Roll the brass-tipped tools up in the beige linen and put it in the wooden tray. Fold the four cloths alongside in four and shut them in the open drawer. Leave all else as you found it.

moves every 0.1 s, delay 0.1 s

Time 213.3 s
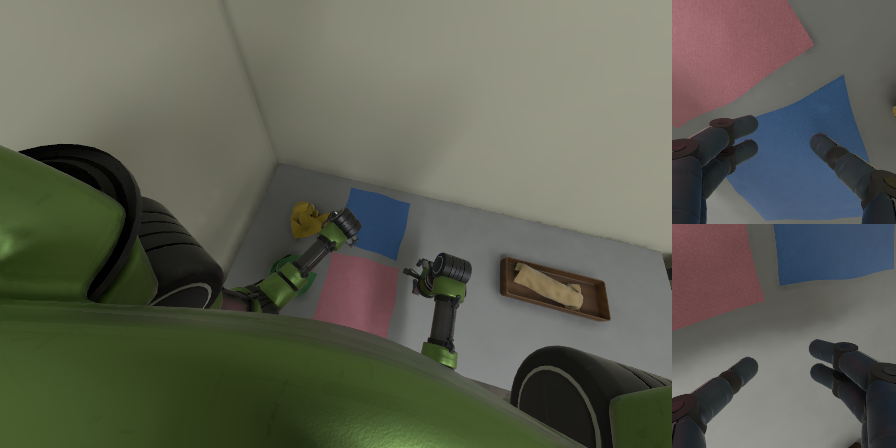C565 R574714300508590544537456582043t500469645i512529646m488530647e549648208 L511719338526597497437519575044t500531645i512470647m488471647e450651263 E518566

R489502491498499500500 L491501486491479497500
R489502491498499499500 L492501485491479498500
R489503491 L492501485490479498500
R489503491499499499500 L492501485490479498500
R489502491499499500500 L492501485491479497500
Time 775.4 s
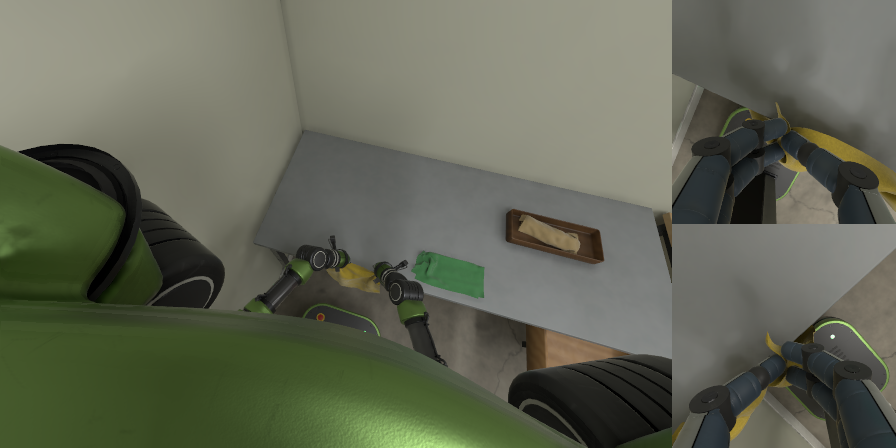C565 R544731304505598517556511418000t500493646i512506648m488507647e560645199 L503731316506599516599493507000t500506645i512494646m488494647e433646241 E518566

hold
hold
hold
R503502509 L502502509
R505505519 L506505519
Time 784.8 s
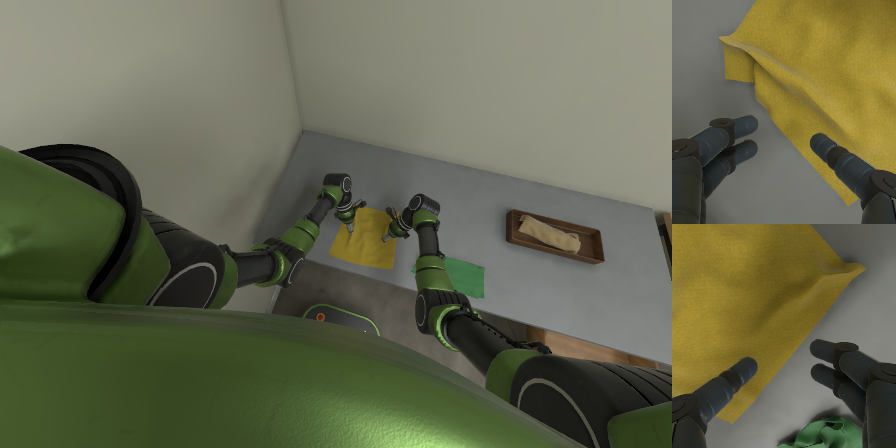C565 R559728343506598518579484559044t500469646i512530647m488530647e560645261 L511728358506598518527516405044t500531646i512470647m488470647e465646291 E518566

R496500487499477496500 L496501487502521504500
R496500488499477495500 L496501487502521504500
R496500488499477495500 L497501487501521504500
R496501488499477495500 L497500487501521504500
R496501487499478496500 L497500488502521504500
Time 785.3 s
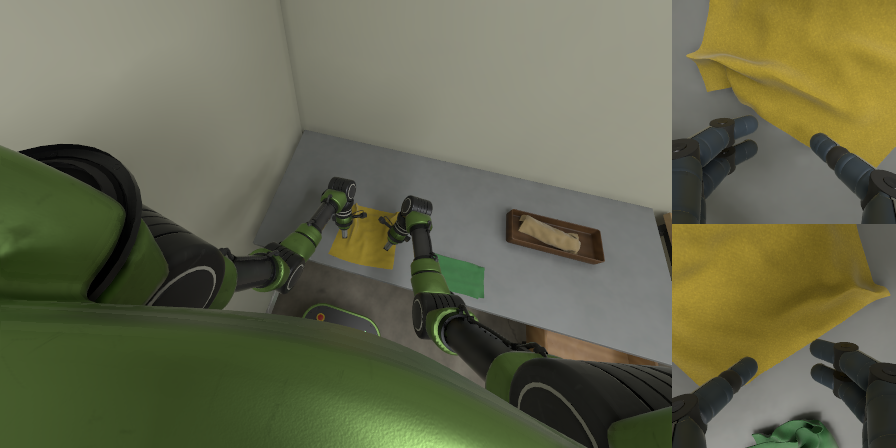C565 R558728339506598519557481580044t500469646i512530647m488530647e559646260 L509729354506598519499519402044t500531646i512470647m488470647e465646288 E518566

R496501488499479496500 L497501488502520504500
R496501490499482496500 L497501489502517503500
R497501493500486497500 L498501492501513502500
R498500495500490498500 L499500495501509502500
L499500497500505501500
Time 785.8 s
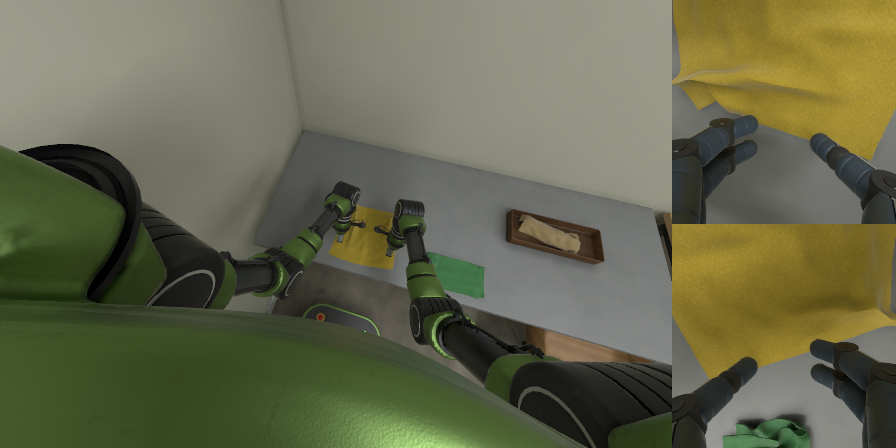C565 R556729335506598520532479592044t500469646i512530647m488530647e557647257 L508729350507598520474521406044t500531646i512470647m488470647e465647285 E518566

hold
hold
hold
B501500500
B508501500
B518502500
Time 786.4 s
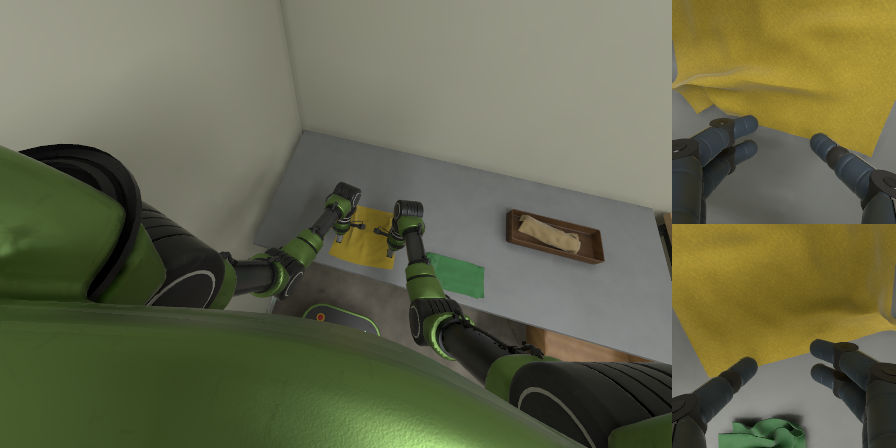C565 R556729335506598520529479593044t500469646i512530647m488530647e557647258 L508729350506598519471520406044t500531646i512470647m488470647e465647286 E518566

B526502500
B526502500
B517502500
hold
hold
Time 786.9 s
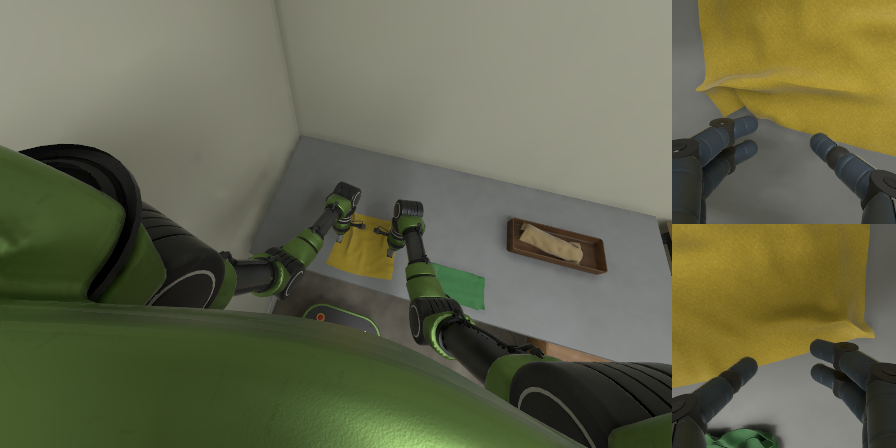C566 R556730334505598519529480594044t500469646i512530647m488530647e556646255 L508730348506598519471520406044t500531646i512470647m488470647e464647283 E518566

hold
hold
hold
hold
hold
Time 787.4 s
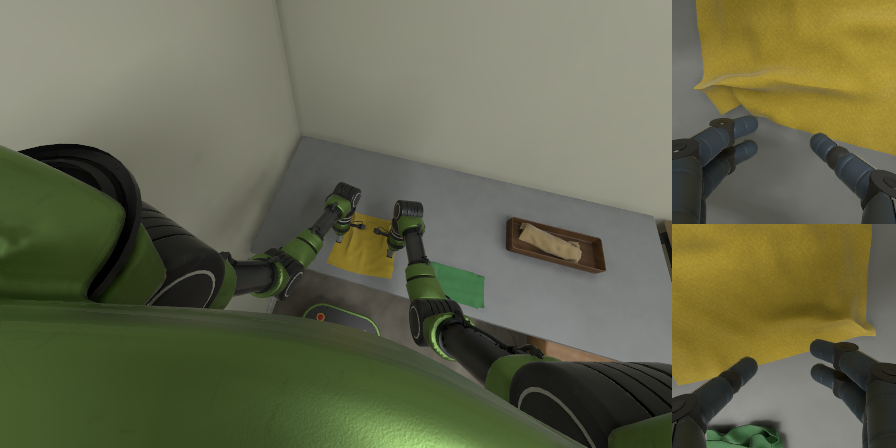C565 R556729336506598520529479593044t500469646i512530647m488530647e557647259 L508729351506598520471521406044t500531646i512470647m488470647e465647287 E518566

hold
hold
hold
hold
hold
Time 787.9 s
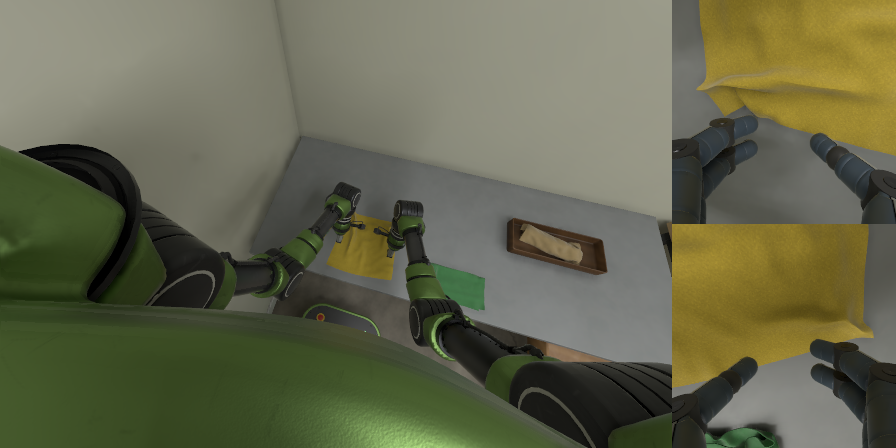C565 R556729335506598520529479593044t500469646i512530647m488530647e557647257 L508729350506598519471520406044t500531646i512470647m488470647e465647285 E518566

hold
R500501500 L500501500
R500502499499500500500 L499502498499500500500
R501505498497499501500 L499505495497501501500
R502507498496499501500 L499507494496501501500
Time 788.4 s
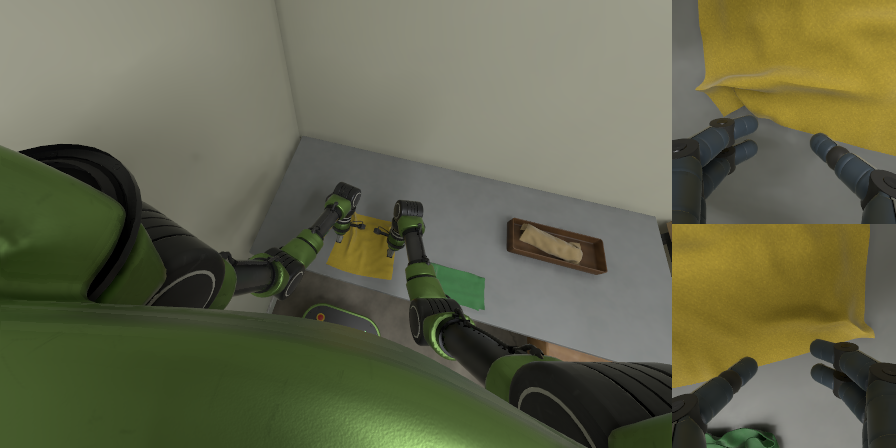C565 R556730334506598520529480593044t500469646i512530647m488530647e557647257 L508730349506598519471520406044t500531646i512470647m488470647e465647285 E518566

R503511499495498501500 L499511494495502502500
R503513500494498501500 L499513495494502502500
R503515500493498502500 L499515495493502503500
R502515500493498502500 L500515496493502502500
R502515499493498502500 L500515496494502502500
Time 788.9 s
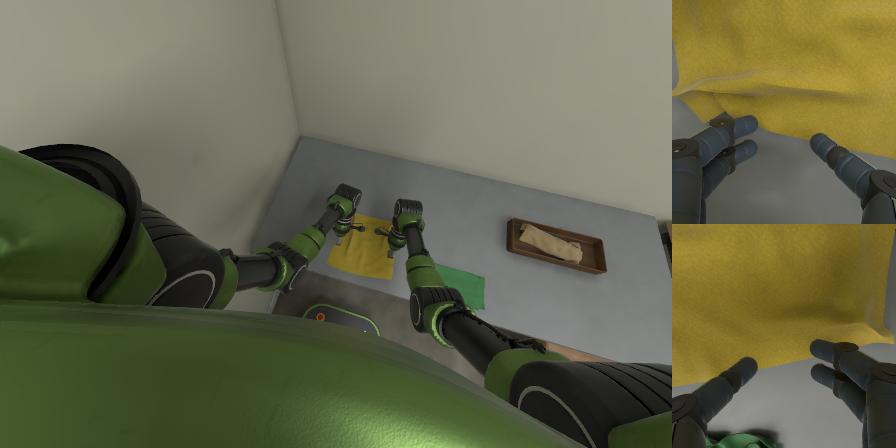C565 R557734335503599512527487595044t500469646i512530647m488530647e557644264 L508734347504599511469512406044t500531646i512470647m488470647e468646290 E518566

R502515499494498501500 L500515496495502502500
R502514499495497501500 L500514496495501502500
R501512499496497501500 L500512497496501502500
R501508499497498501500 L500509498497501501500
R500505499498499501500 L499506499
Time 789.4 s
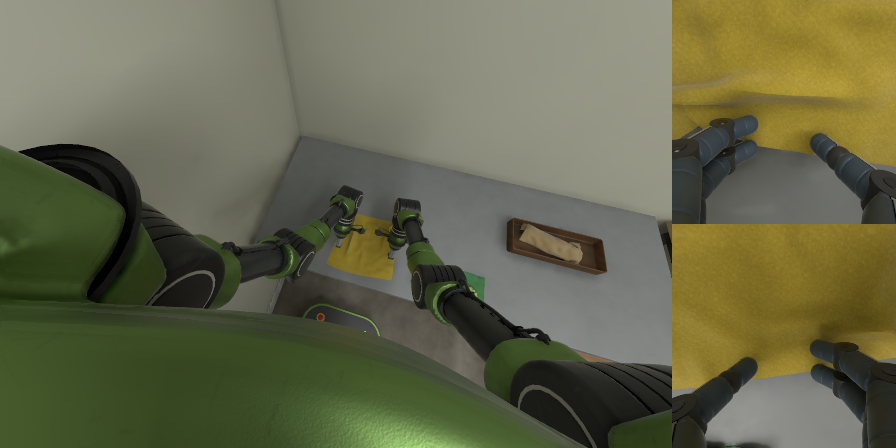C565 R558742334501600503523497597044t500469646i512530647m488530647e558637278 L508741346501600503466503406044t500531646i512470647m488470647e473641298 E518566

hold
hold
hold
R500499499
hold
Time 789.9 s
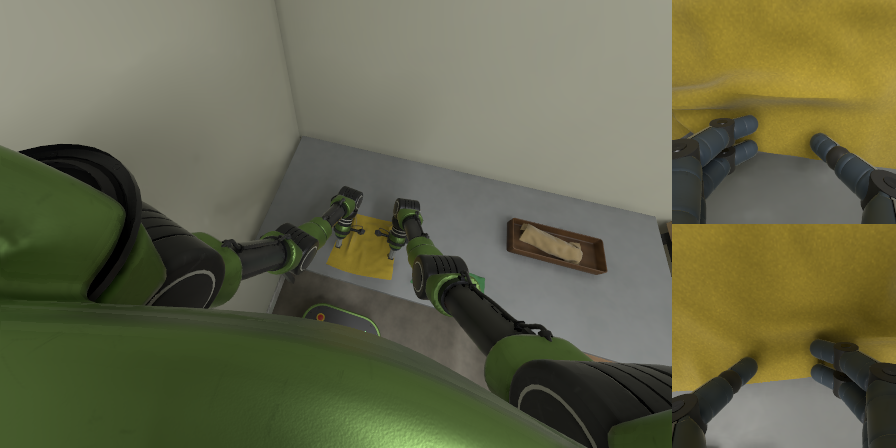C565 R558743334500600502523498597044t500469646i512530647m488530647e559636280 L508743346501600502466502406044t500531646i512470647m488470647e474641299 E518566

hold
hold
R500500498 L500500499
L500501499
R500501498 L500502499
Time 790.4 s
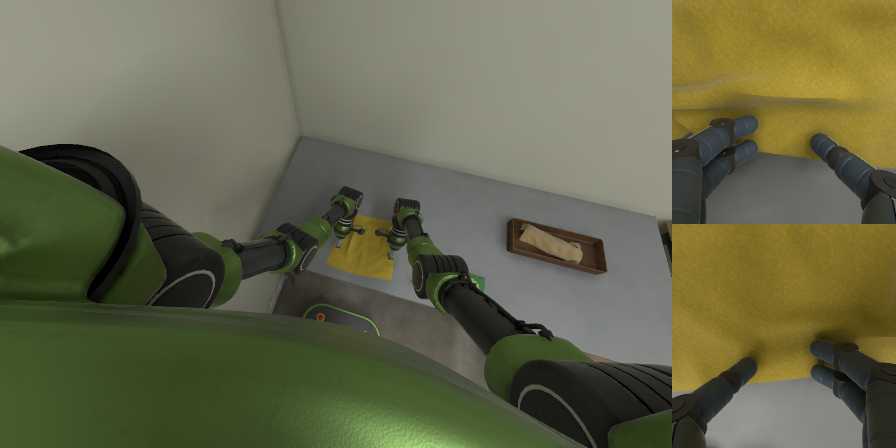C565 R558743334500600502523498597044t500469646i512530647m488530647e559636280 L508743346501600502466502406044t500531646i512470647m488470647e474641299 E518566

L500503499
R500502499 L500504499
L500503499
L500503499500500500500
hold
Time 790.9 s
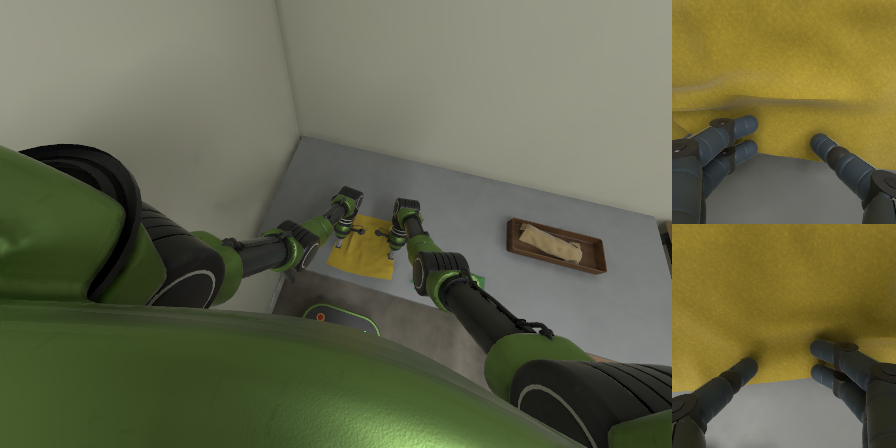C565 R558743335500600502523498597044t500469645i512530647m488530647e559635282 L508743346501600501465502406044t500531645i512470647m488470647e475640301 E518566

hold
Lm500499500
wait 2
Rt500505500i500495500m500495500 Lt500496500i500505500m500505500
L499502498
Ri500495500m500495500 Lt500496500i500505500
Rt500505500i500495500m500495500 Lt500496500i500505500m500505500
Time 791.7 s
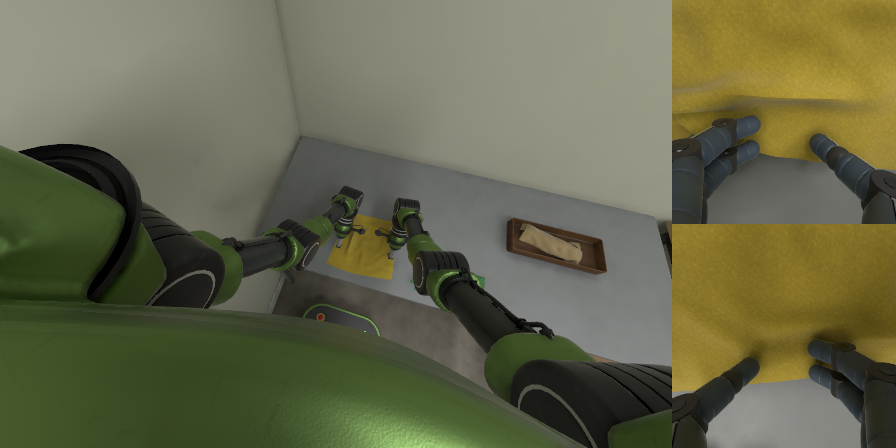C565 R558743335500600501523499597037t500472645i512526647m488526647e559635282 L508743346501600501465501406038t500529645i512474647m488474646e475640301 E518566

Ri500495500m500495500 Lt500496500i500505500m500504500
Rt500504500i500495500m500495500 Lt500496500i500505500m500504500
Rt500504500i500495500m500495500 Lt500496500i500505500m500504500
Rt500504500i500495500m500495500 Li500505500m500504500
R500502499t500504500i500495500m500495500 Lt500496500i500505500m500504500
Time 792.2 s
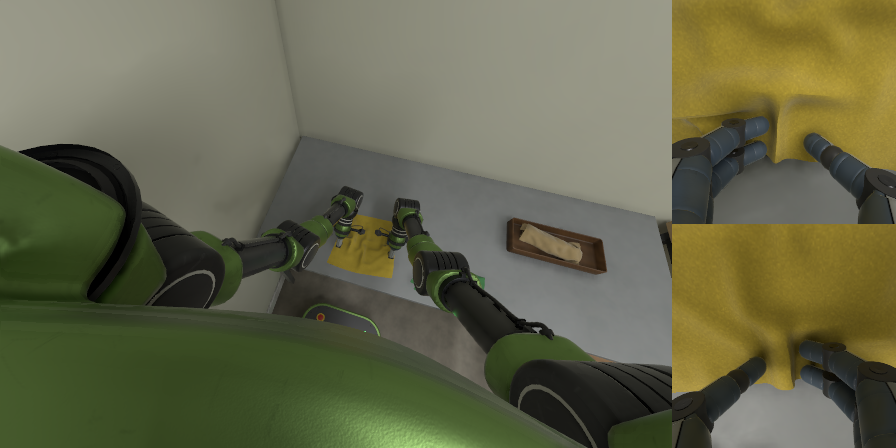C565 R558743335500600501523499597026t500477645i512520647m488520646e559635282 L508743346501600501465501406029t500525645i512480647m488479646e475640301 E518566

Rt500504501i500495500m500495500 L500503499i500505500m500504500
Ri500495500m500496500 Lt500497501i500505500m500504500
Rt500504501i500495500m500496500 L499502499t500497501i500505500m500504500
Rt500504500i500495500m500496500 L499502498t500497500i500505500m500504500
R500502499t500505500i500494500m500495500 Lt500496500i500505500m500504500
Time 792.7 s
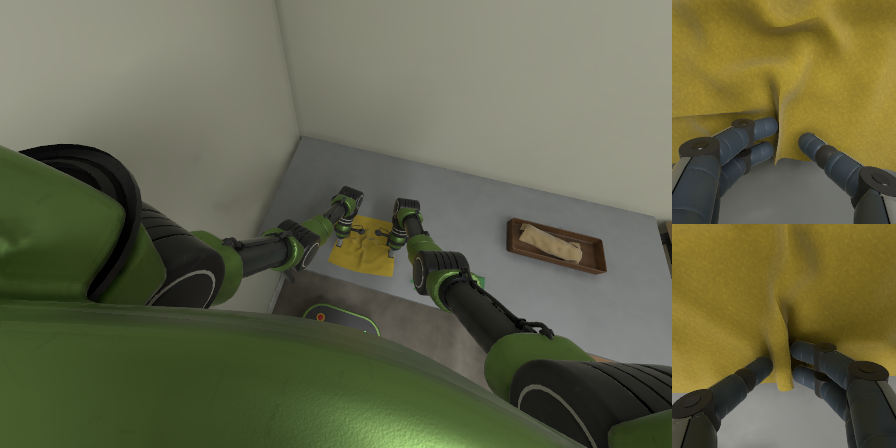C565 R558743335500600501523499597014t500483645i512514647m488514646e559635282 L508743347501600501465501406018t500520645i512487647m488485646e475640301 E518566

R500501499t500504500i500494500 Lt500496500i500505500m500504500
Rt500504500i500494500m500495500 Li500505500m500504500
R500502498t500499500i500493499m500495500 Lt500497501i500505500m500504501
Ri500493499m500494500 L499503498t500497501i500505500m500504501
Ri500492499m500493499 Lt500496500i500505500m500505500
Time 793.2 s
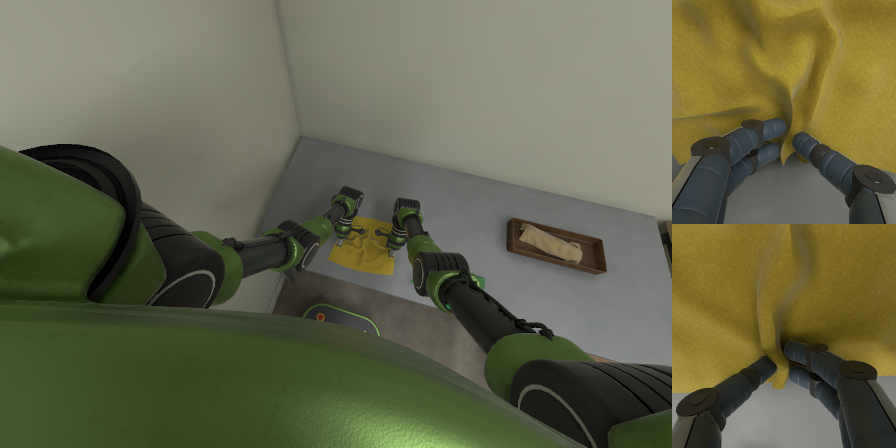C565 R558743335500600502523498597007t500485646i512508648m488510647e559635282 L508743346501600501465502406007t500515645i512493647m488490646e475640301 E518566

R499502497t500502500i500497499m500497499 L499503498t500495500i500505500m500505500
Rt500506499i500496498m500496498 L499502498t500495500i500504500m500505500
Rt500509497i500494496m500495497 Lm500505500
Rt500509497i500492497m500495498 Lt500499499i500502499m500502499
Ri500493497 Lt500495498i500506498m500504498
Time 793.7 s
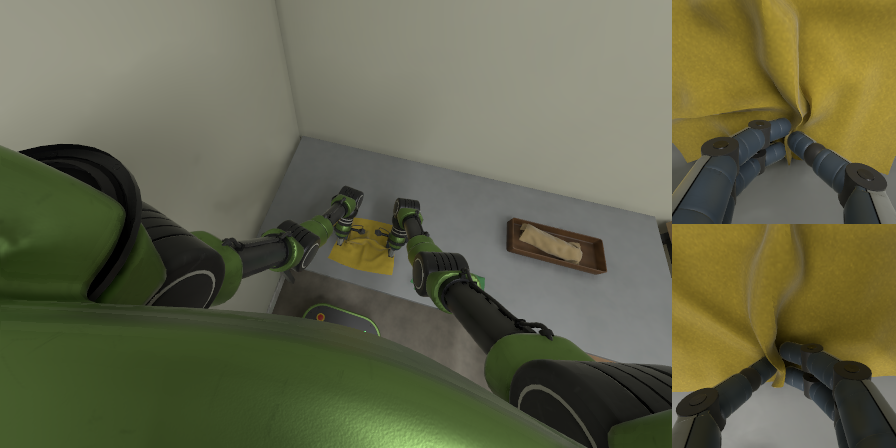C565 R558743335500600502523498597000t500488645i512504647m488505646e559635282 L508743347501600502465502406000t500512646i512497647m488496647e475640301 E518566

Lt500491497i500508497m500507497
R500502498 Lt500490496i500508496m500507497
hold
hold
Li500508497
Lt500491497
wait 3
R500501498
hold
R500502498
hold
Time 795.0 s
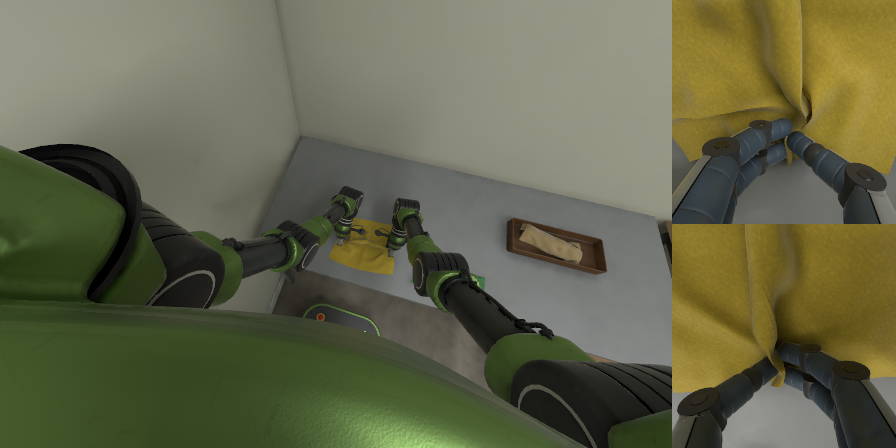C565 R558743335500600502523498597000t500488645i512503646m488504646e559635281 L508743346501600502465502406000t500511645i512498647m488497647e475640301 E518566

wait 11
R500500498 L498501498
R500497498501500499500 L498498498501500500500
R500493497503500499500 L498494498503499499500
R500488495504501499500 L498489498504499499500
R500482493506501498500m500495498 L497483498506499498500
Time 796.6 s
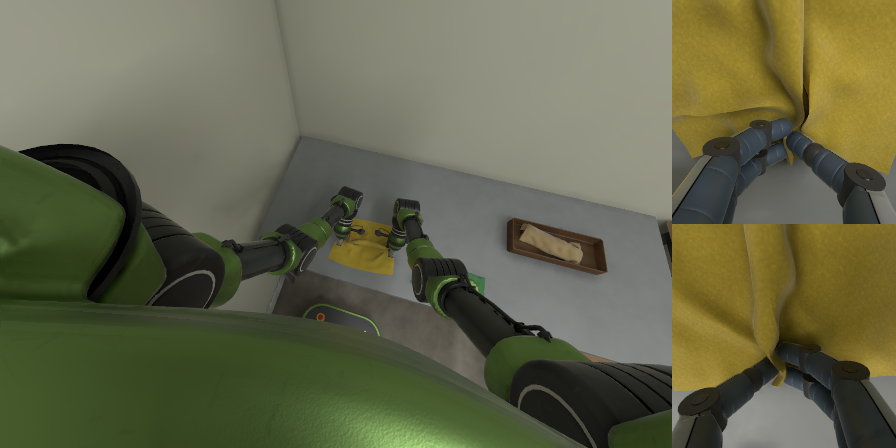C565 R558742334501600503523496597000t500488644i512503646m488505646e558637278 L508742346501600503466503406000t500510645i512498647m488497647e473641298 E518566

R499479491507501498500 L497479497507499498500
R499478490508501498500 L496479497508499498500
R499479490509501498500 L497479496509499497500
R499480489509502497500 L497479495509499497500
R498480488509502497500 L496480493509499497500
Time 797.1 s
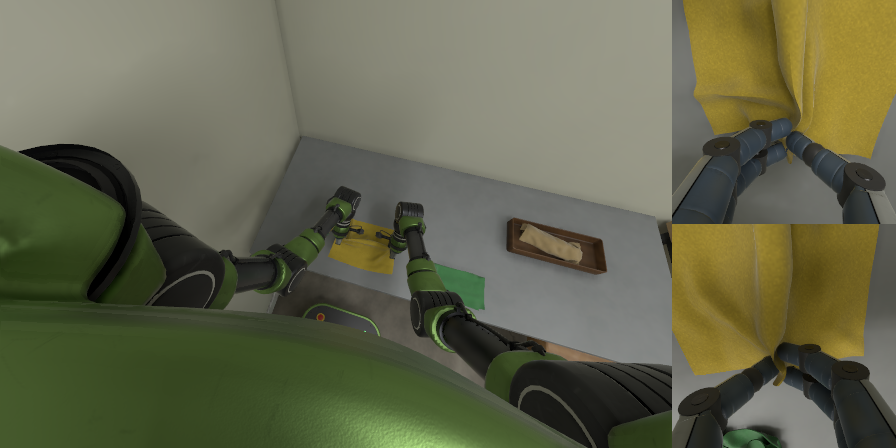C565 R558733331504599515525484596000t500488644i512503646m488505646e557647258 L507733345505599515468516407000t500510645i512498647m488497647e465647285 E518566

R498480487509502497500 L495480491509499497500
R498480486509501498500 L495481489509499497500
R497481486510501498500 L495481488510499497500
R497482485510501498500 L495482488510500497500
R497482485509501497500 L496482488509500497500
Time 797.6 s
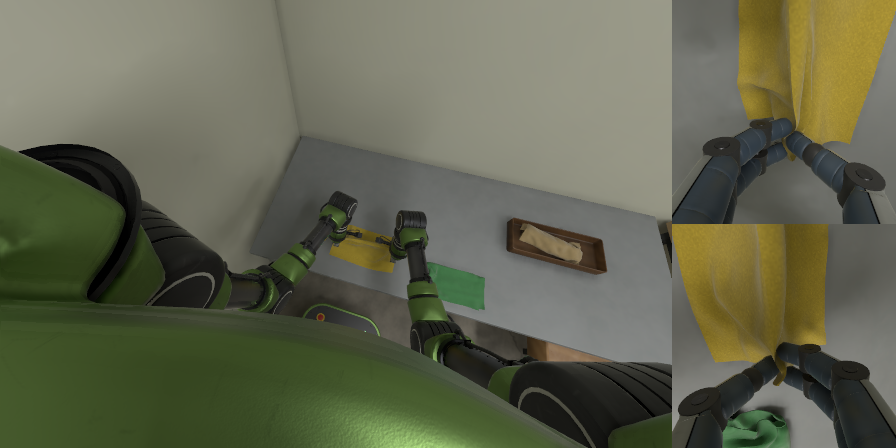C565 R557725326508596528526470592000t500488644i512503646m488505646e556650241 L505725342509595528470530409000t500510645i512498647m488497647e457650272 E518566

R496483485508501497500 L495483488508500497500
R496483485507501498500 L495483488507499498500
R496483485507501498500 L495483487507499498500
R496483485507501498500 L495483486506499498500
R495483484506500498500 L495484484506499498500
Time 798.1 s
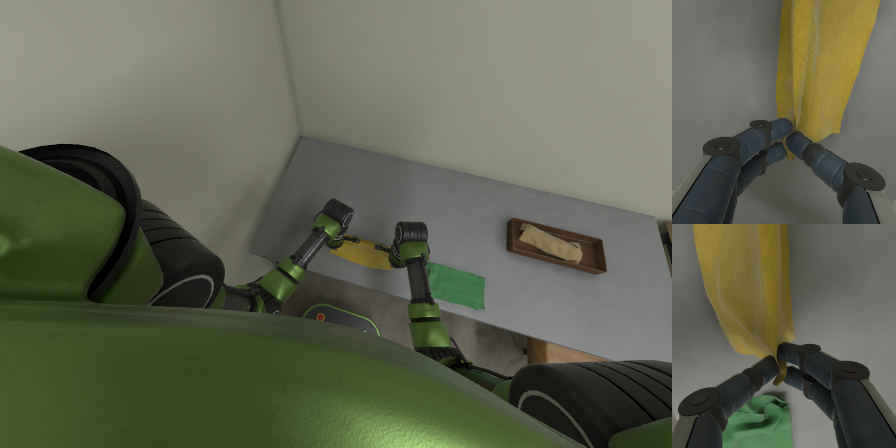C565 R556718321512592537526461588000t500488644i512503646m488505646e556651231 L503719338512592537472539413000t500510645i512498647m488497647e451651264 E518566

R495484483506500498500 L495484484506500498500
R496484483506500499500 L495484483506500498500
R496485483506501499500 L494485483506500498500
R496486484506501499500 L494486483506499498500
R495487485506501498500 L494487484506499498500
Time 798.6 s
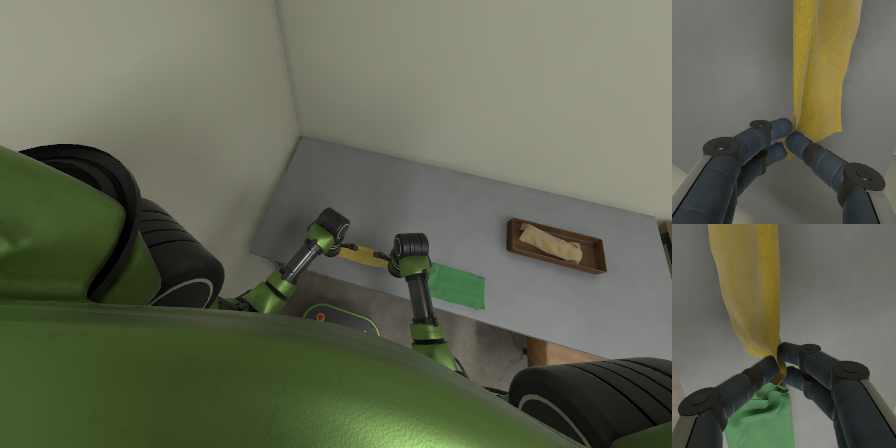C565 R554711315514588545526453584000t500489644i512503646m488505646e557650220 L501712332514588545473547416000t500510645i512498647m488497647e444650255 E518566

R496489486505500498500 L495488485505499499500
R496491488 L496491488504500499500
R498494492502500499500 L498494492
L498497496
R500499498501500500500 L499499498
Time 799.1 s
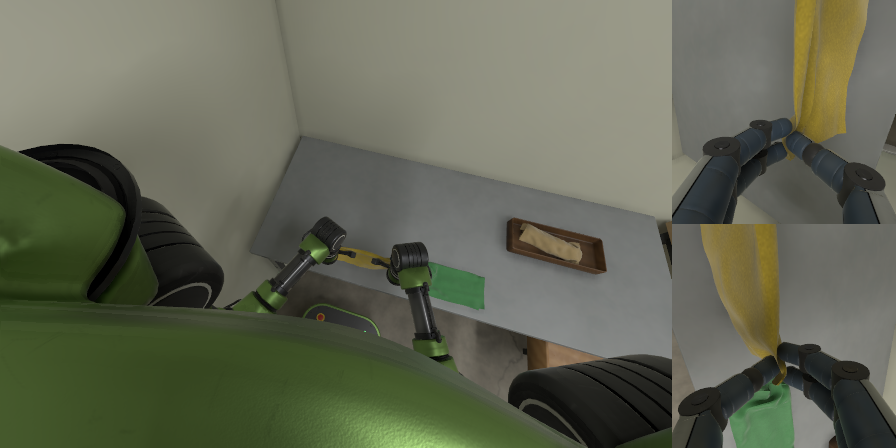C565 R553708311516585550525448582000t500489644i512503646m488505646e559649212 L500708327515585550475553419000t500510645i512498647m488497647e438648250 E518566

hold
R500500499
hold
hold
hold
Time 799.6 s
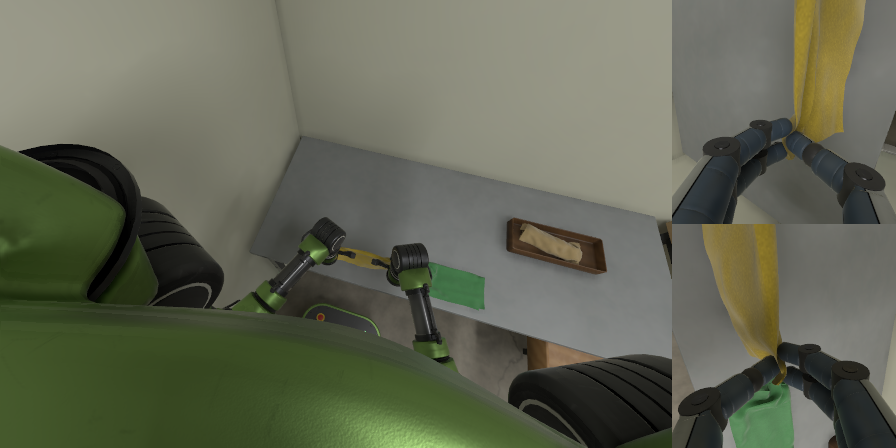C565 R553708310516585550525447581000t500489644i512503646m488505646e559649211 L500708327515585550475553419000t500510645i512498647m488497647e437648249 E518566

hold
hold
L500501500
hold
hold
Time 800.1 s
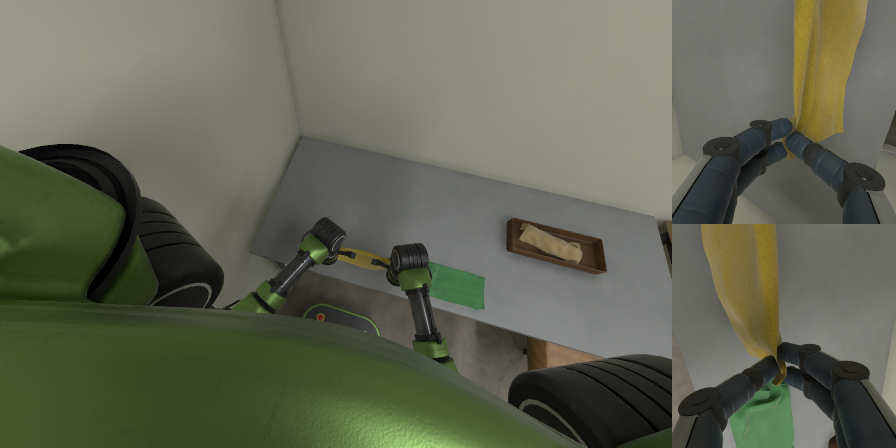C565 R553708310516585550525447581000t500489644i512503646m488505646e559649211 L500708327515585550475553419000t500510645i512498647m488497647e438648249 E518566

hold
hold
R499499498 L499499497
R498499495 L498499494
R497499490 L496499489
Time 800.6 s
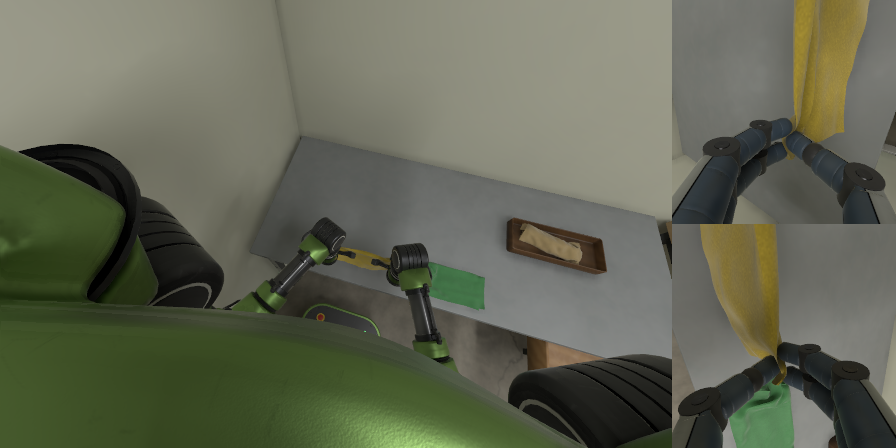C565 R553708310516585550525447581000t500489644i512503646m488505646e559649211 L500708327515585550475553419000t500510645i512498647m488497647e437648249 E518566

R496499485 L495499485
R495499481 L494498481
R493499478 L493498478
R493500476 L493499476
R493500476 L492499476
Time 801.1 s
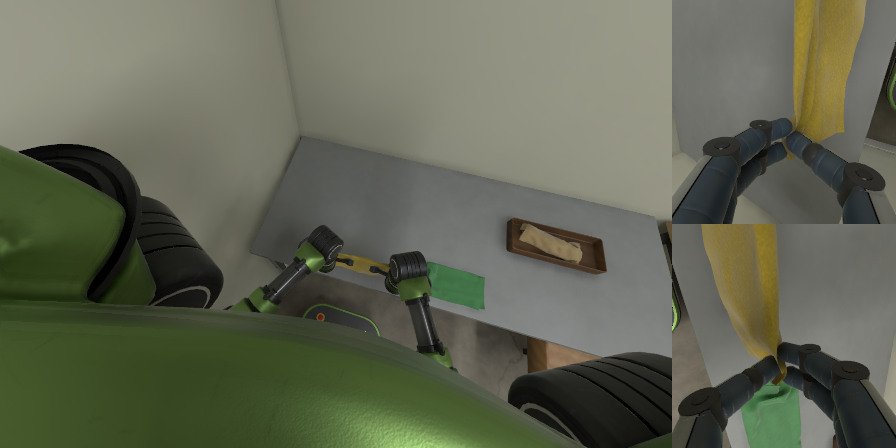C565 R551707303516585550525447581000t500489644i512503646m488505646e561647206 L497708320515585550475553419000t500510645i512498647m488497647e433647246 E518566

R493500476 L492499476
R493500476 L492499476
R493500476 L493500476
R493501476 L493501476
R493504477501500501500 L493504477
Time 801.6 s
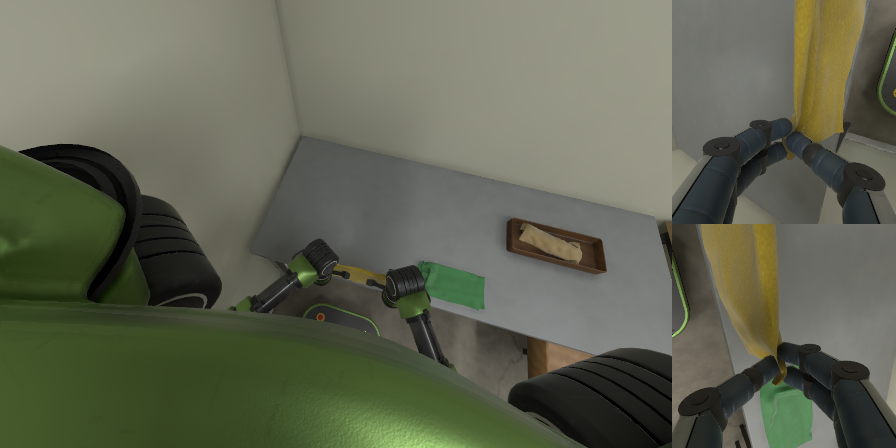C565 R548708294516585550525447581000t500489644i512503646m488505646e565644198 L494707310515585551475553419000t500510645i512498647m488497647e424644242 E518566

R494507478 L493508478
R495512480 L494513481
R495516483500500500500 L494516483
R496520487499500500500 L496519487
R497522491498500501500 L497522491498500500500
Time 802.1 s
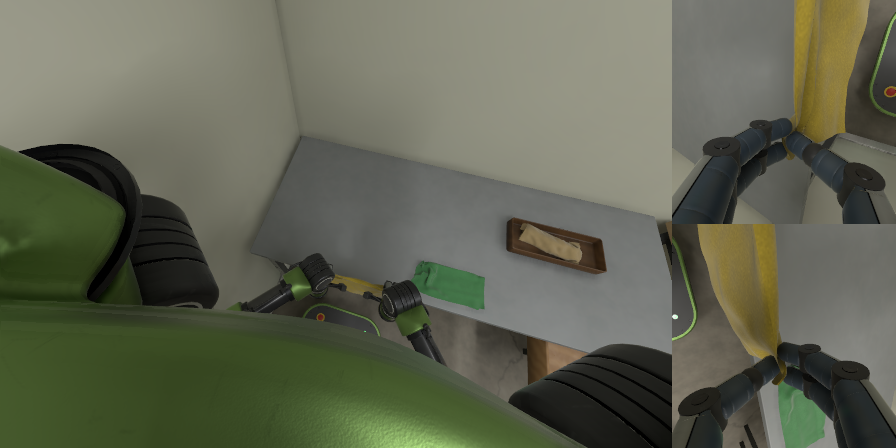C565 R545712286516585551525447581000t500489644i512503646m488505646e571641192 L492712302515585551475553419000t500510645i512498647m488497647e417641242 E518566

R499523495497500501500 L498524494497500501500
R499523497496500501500 L499524497496500501500
R500524498495500501500 L499524498496500501500
R500524499495500502500 L500524499495500501500
R500524501494500502500 L500524501494500502500
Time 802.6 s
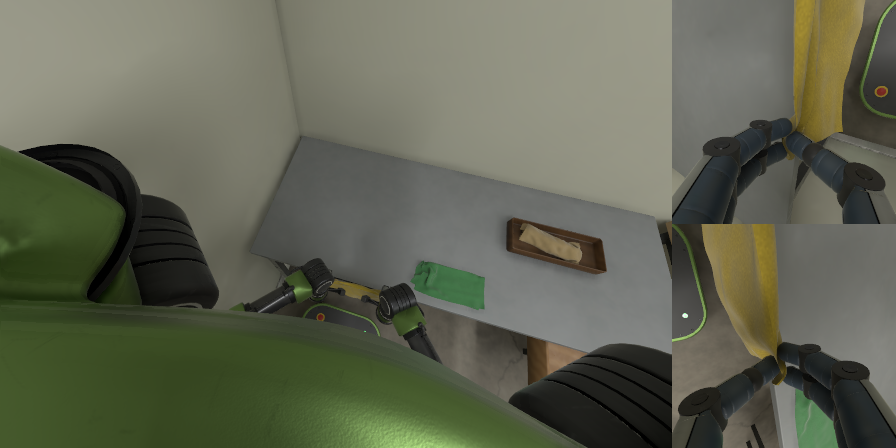C565 R544722283515587546526451583000t500489644i512503646m488505646e571642194 L491722300514587547474549417000t500510645i512498647m488497647e417642243 E518566

R501523503493500502500 L501523503493500502500
R502521508492500503500 L502521508492500502500
R504519512491500503500 L504519513491500503500
R505516517491500503500 L505516517490500503500
R506514519491500503500 L506514519490500503500
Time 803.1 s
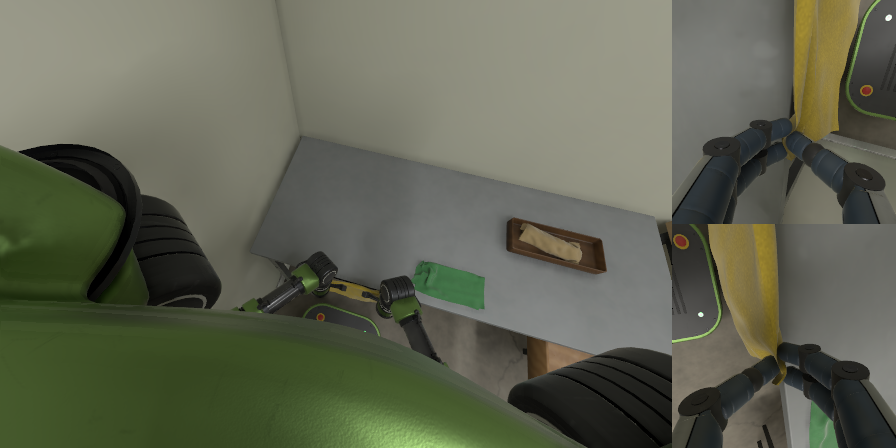C565 R545731286511592537527461588000t500489644i512503646m488505646e565645201 L492731302511592537473539412000t500510645i512498647m488497647e426645245 E518566

R507511521491500503500 L506511521491500503500
R507509522491500502500 L507508523491500503500
R507506523491500502500 L507506524492500503500
R507504524492500502500 L507504524492500503500
R508503524492500502500 L507504524493500502500
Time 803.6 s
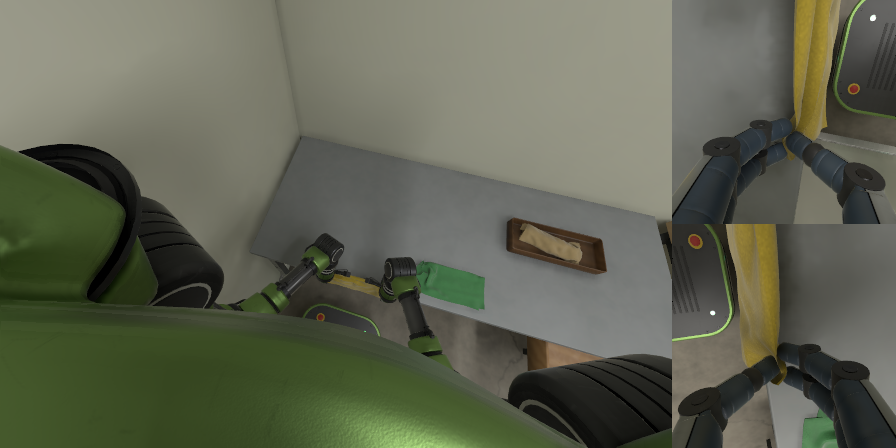C565 R548736296507597524529475593000t500488644i512503646m488505646e558650217 L495736312507597524471525407000t500510645i512498647m488497647e442650254 E518566

R507503524492500502500 L507503524493500502500
R507503524493500502500 L507502523493500502500
R507502523493500502500 L507502523493500503500
R507502523494500502500 L507502524494500502500
R507502523494500501500 L507502524494500502500
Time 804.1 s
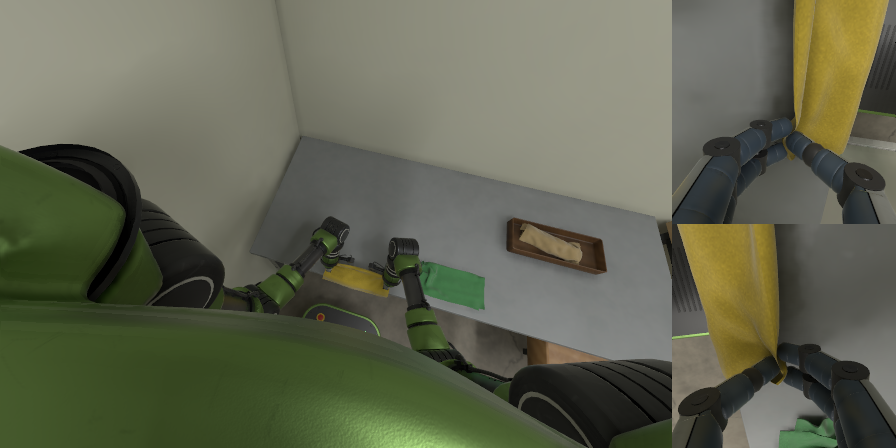C565 R551737304504599514529485594000t500488644i512503646m488505646e556651230 L498737321505599514471515406000t500510645i512498647m488497647e450651263 E518566

R507502524495500501500 L507501523495500502500
R507501524495500501500 L507501523495500502500
R508501524495500502500 L507501523495500502500
R508501523494500502500 L507501524495500502500
R507501523495500501500 L507502523495500502500
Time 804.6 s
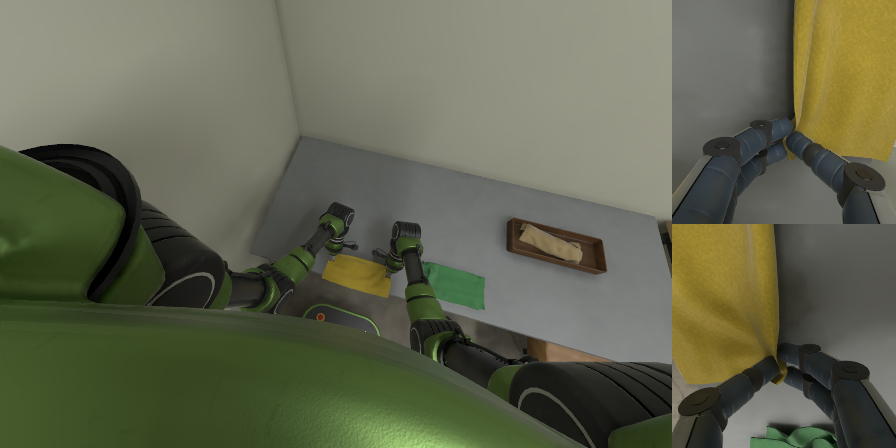C565 R554738314502600506530493595000t500489644i512503646m488505646e557649246 L501738330502600506470507405000t500510645i512498647m488497647e459650276 E518566

R507501523496500501500 L507502523496500501500
R507501523497500501500 L507502523497500501500
R507501523497500501500 L507501523497500501500
R507501522497500501500 L507501523497500501500
R507502523 L507501523
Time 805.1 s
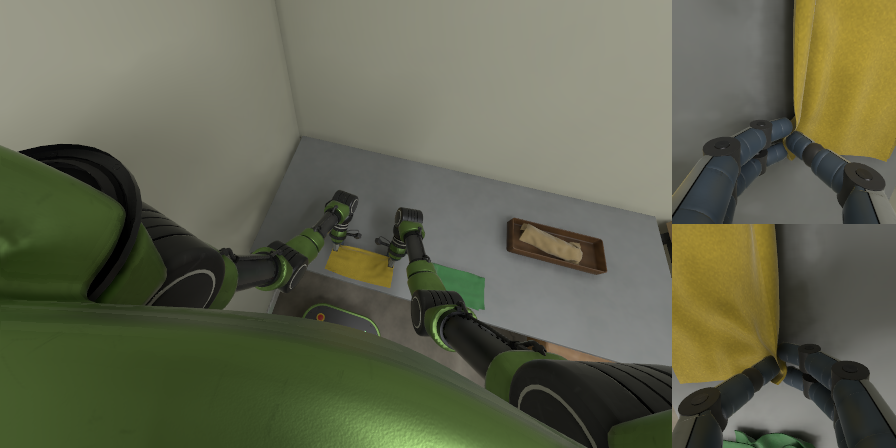C565 R557739324500600500529500596000t500488644i512503646m488505646e558645261 L504739340500600500470500404000t500510645i512498647m488497647e467646289 E518566

R507501521498500500500 L506501521498500501500
R506501518498500500500 L505500519498500501500
R504500513498500501500 L504500514
R503499509 L502499509499500500500
L501499504
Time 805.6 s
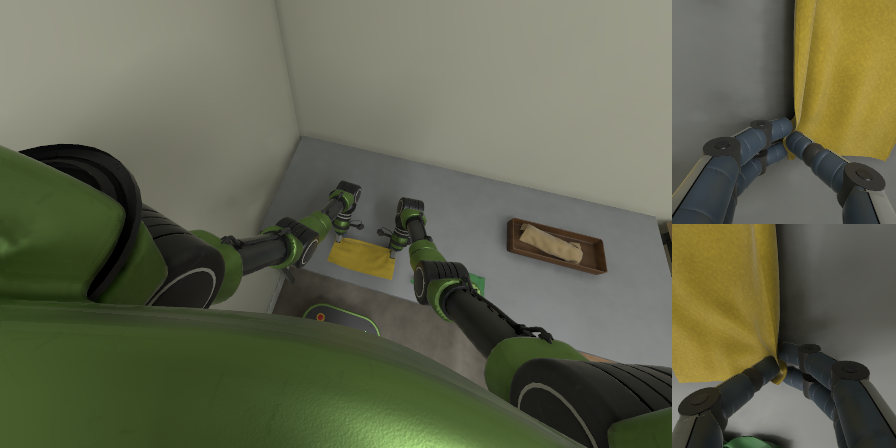C565 R559740332499600497530503595000t500488644i512503646m488505646e559638276 L506740348499600497470497405000t500510645i512498647m488497647e474639302 E518566

hold
L500499499
hold
hold
hold
hold
